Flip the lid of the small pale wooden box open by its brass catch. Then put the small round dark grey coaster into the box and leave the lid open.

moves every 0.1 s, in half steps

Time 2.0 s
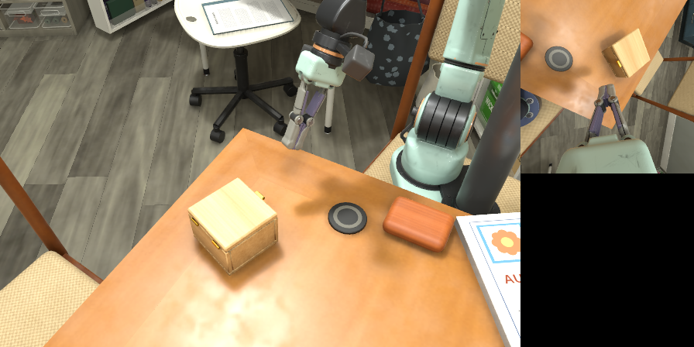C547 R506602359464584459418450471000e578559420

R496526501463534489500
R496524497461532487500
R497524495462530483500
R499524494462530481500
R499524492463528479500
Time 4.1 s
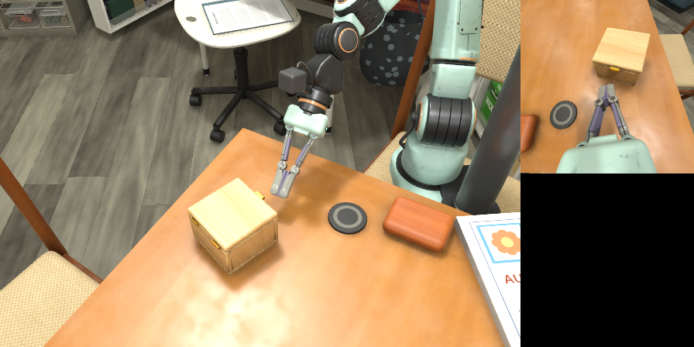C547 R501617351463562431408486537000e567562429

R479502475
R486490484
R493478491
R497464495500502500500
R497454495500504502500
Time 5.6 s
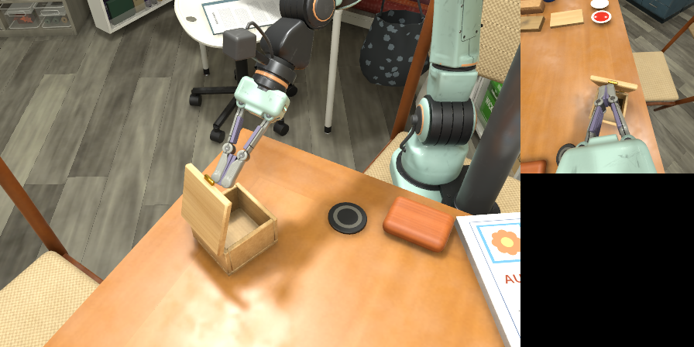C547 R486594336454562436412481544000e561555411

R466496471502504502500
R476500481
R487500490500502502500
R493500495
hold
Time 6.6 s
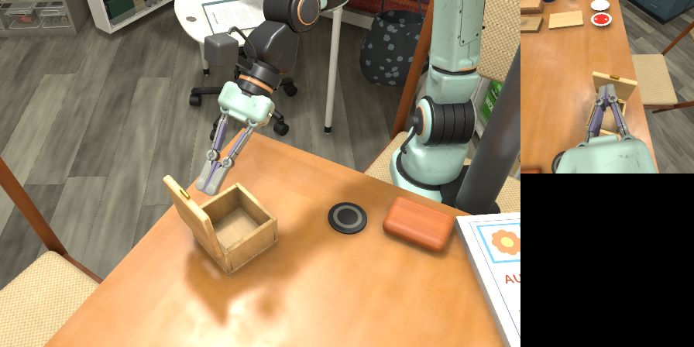C547 R484594335457563435410481540000e559554406

R575520542506458489540
R583530540508452487540
R588538534508450487540
R589544530508448487540
R589548528508450487534
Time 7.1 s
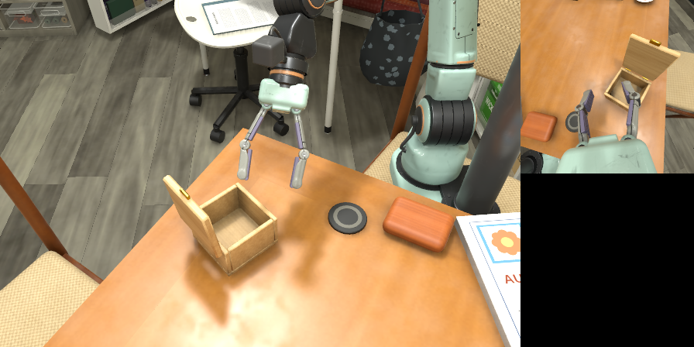C547 R500600342485569429401487509055e560558419

R591552526508450487500
R589552526508450487500
R585556526508450487500
R577558525508452487500
R564556523506458489500
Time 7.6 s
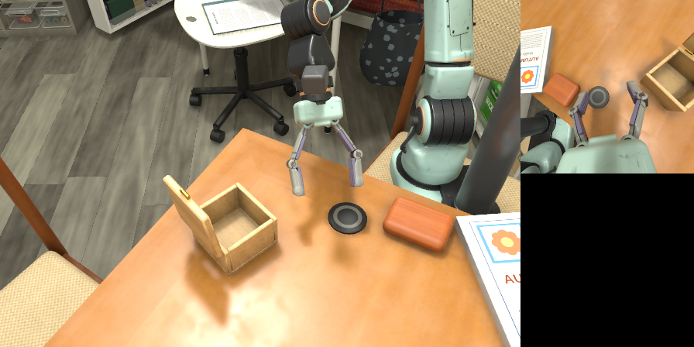C547 R517611347515572432403496475063e559560424

R548548519505466491500
R531532512503476494500
hold
hold
hold
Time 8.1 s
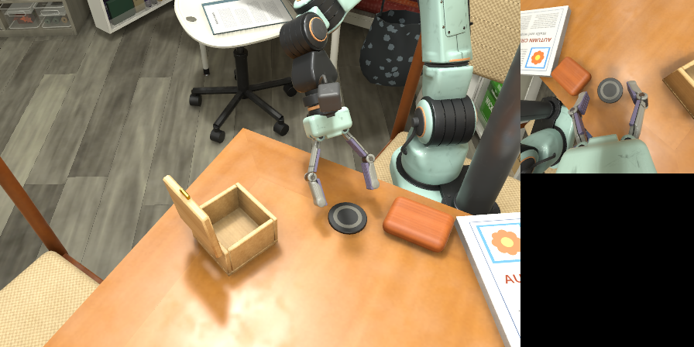C547 R522616349526573436407500462063e556561424

hold
R501524494
R504546488
R504550486
R503536490500502500480
hold
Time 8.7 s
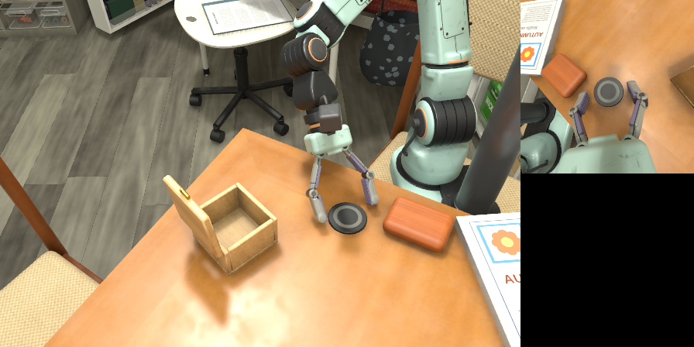C547 R523623347526573436407500462063e554559421

R501508496
hold
hold
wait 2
R502502498500500500490
hold
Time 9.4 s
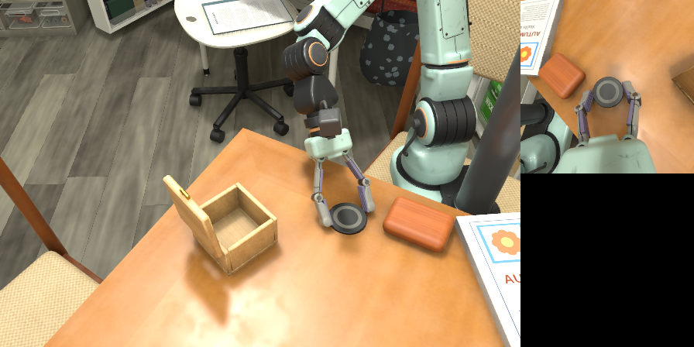C547 R523623347526573436407500463050e554559421

hold
R492474497507500511500e518498502
R482446496511502520500e533494498
R469428494521508527500
R458428494528514530500
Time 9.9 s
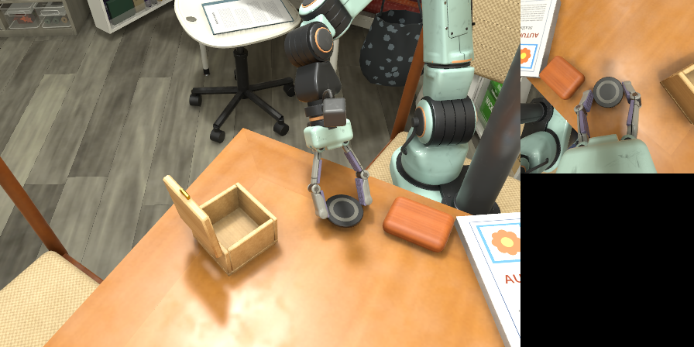C547 R521619347521576439407496463050e558559421

R450442493534518529500
R445454492537522525500
R439462490537526521500
R435464489538530519500
R427462488536534515500
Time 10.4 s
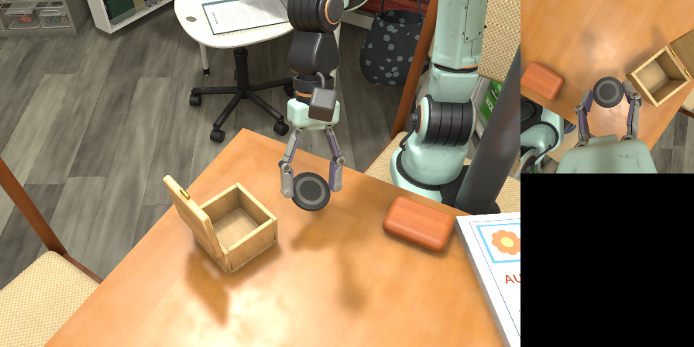C547 R509607345497592460404486476050e563554408

R421464487535538513500
R412470480531540506500
R408482476528540502500
R417498473523534495500
R431512476517528490500
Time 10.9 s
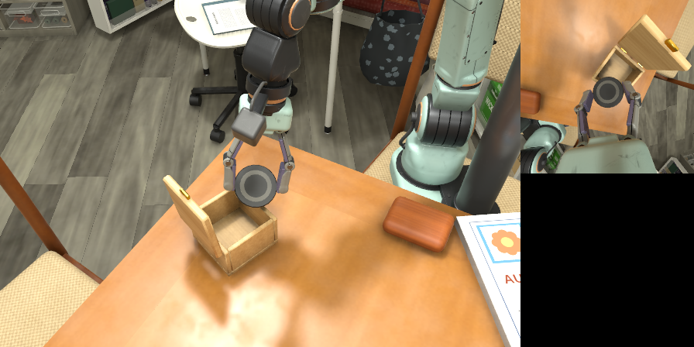C547 R493602341485597483401485498050e558553382

R455518486510518489500
hold
hold
hold
hold
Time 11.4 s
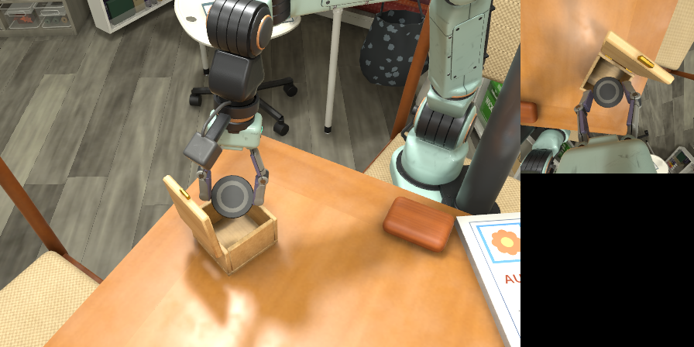C547 R487604339489599488401490505050e550556375

hold
R497510495500492500500
R495520493500486500500
R495532493
R497536494498494500500
R497540495498500500500
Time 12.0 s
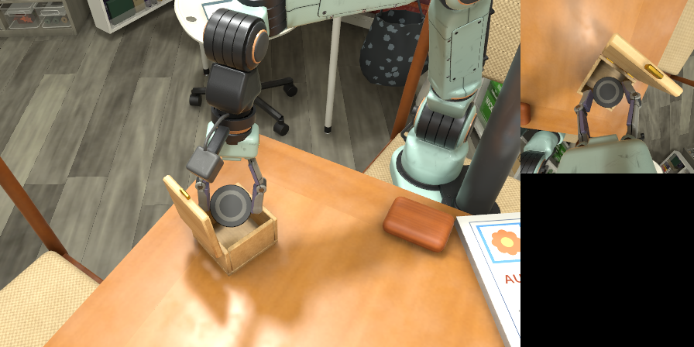C547 R487608338490599487401490500050e549556373

R496540497498504500500
R498542498498506500500
R498540498498506500510
R500530498498504498503
R500530500
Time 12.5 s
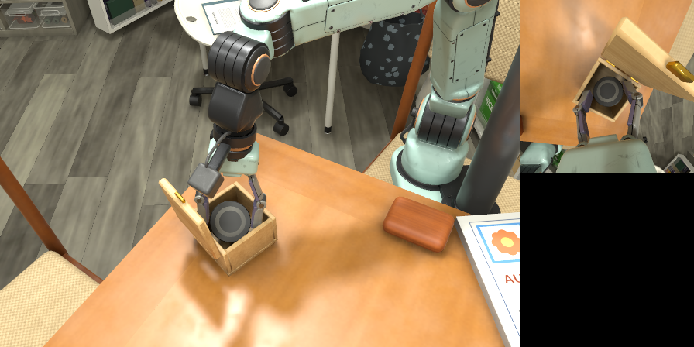C547 R486614337488598485401488503055e551556372

R502526500503502494494
R506524499503500494495
hold
hold
hold
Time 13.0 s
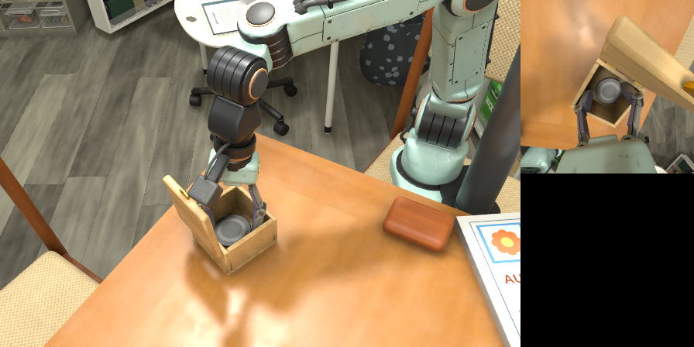C547 R486617337489598486401490503051e550557371

hold
hold
hold
R500500500500500500492
hold
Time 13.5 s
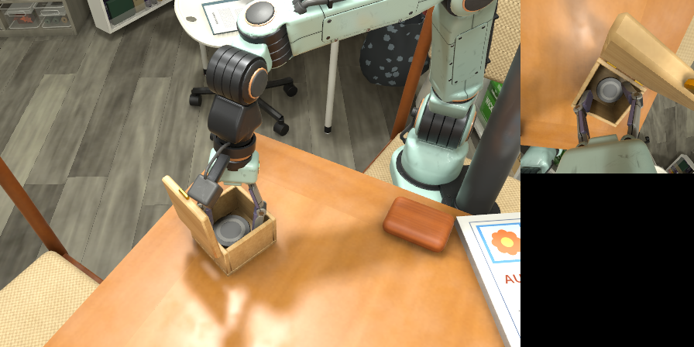C547 R486617337490598486401490503051e550557371

hold
hold
hold
R500500500500500500503
R500488500500498500500
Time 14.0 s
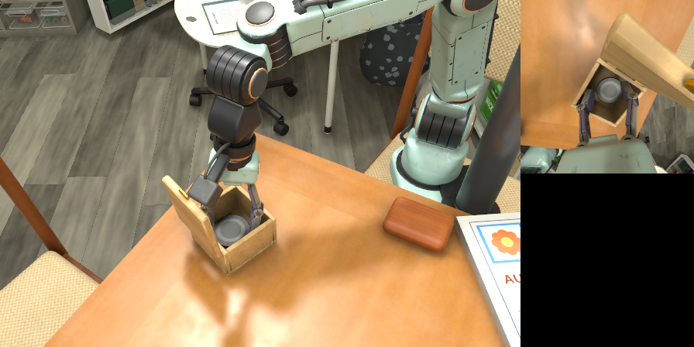C547 R486617337490598486401490503044e550557371

R502470502502496500500
R501444504502492500500
R503422505504488501500
R509412511501488504500
R520418519497492510500
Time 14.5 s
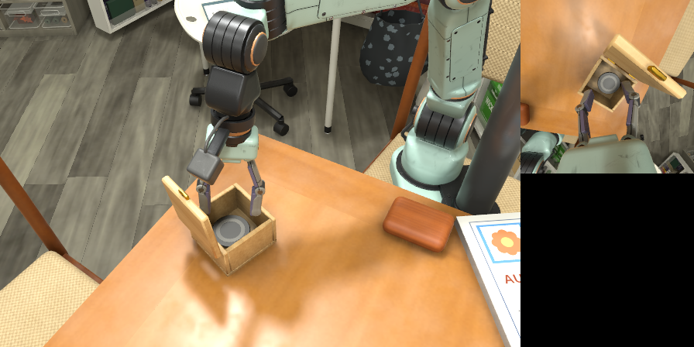C547 R487606338490599487401489498047e549556374

R531432524492496515533
R537454527490500515500
R536470529490500515500
R534484533490500511500e540490606
R537490539492500511500e528496607
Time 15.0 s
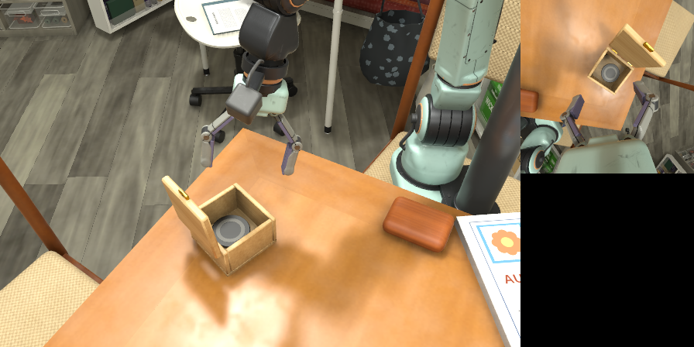C547 R493596343480596480402479497080e560552389

R550490549490500515500e537504614
R563486557489500521500
R565486557489502523500
R556488550489502519500
R538492535494502513500
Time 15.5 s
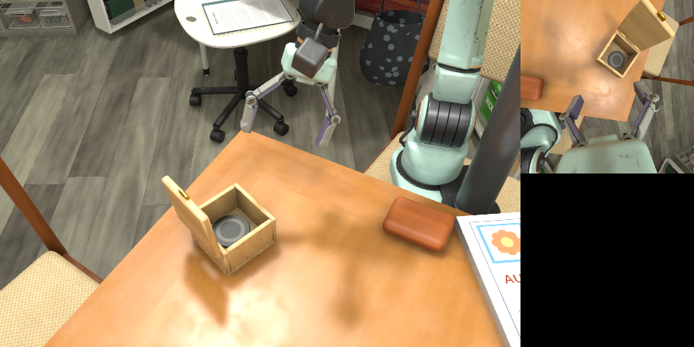C547 R504594353469591473405467499080e569555411

hold
R507500507500500502500
hold
hold
hold
